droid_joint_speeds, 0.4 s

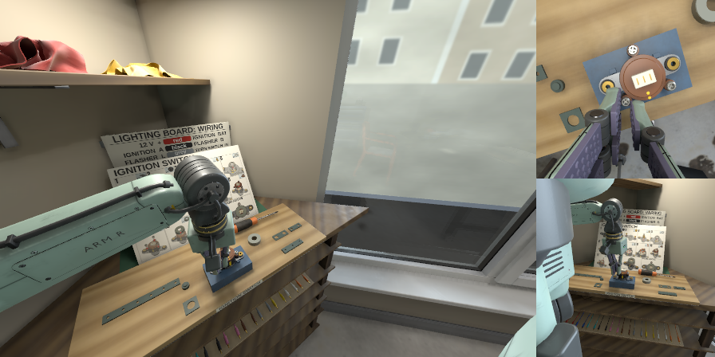R joints -59 108 59 133 -115 -95 -67, 546 -82 103, 17 -4 -99, -24 -97 -1, 9. Torso joints 586. Base. Camera 236 -45 484, 77 -43 -47, -48 -87 0

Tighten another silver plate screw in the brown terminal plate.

[0.01, -0.33, -0.07, -0.10, -0.03, -0.13, 1.76, 0.94, 0.000, 0.000, 0.000, 0.000]
